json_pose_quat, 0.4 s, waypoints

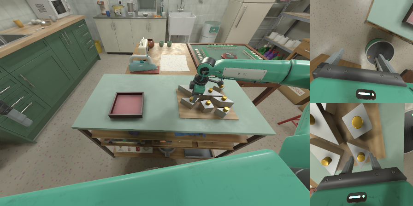R 529 -315 89, 0 1 -100, -94 34 0, 48. L 369 445 249, 0 0 -100, 0 -100 0, 110. Base. Camera 130 -11 554, 64 -10 -76, -15 -99 0
{"right": {"position": [0.529, -0.315, 0.089], "rotation": [0.003, -0.573, 0.820, 0.002], "gripper": 0.048}, "left": {"position": [0.369, 0.445, 0.249], "rotation": [0.000, -1.000, 0.000, 0.001], "gripper": 0.110}, "base": [0.000, 0.000, 0.000]}

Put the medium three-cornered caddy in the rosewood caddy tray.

{"right": {"position": [0.528, -0.316, 0.068], "rotation": [0.004, -0.573, 0.820, 0.001]}}
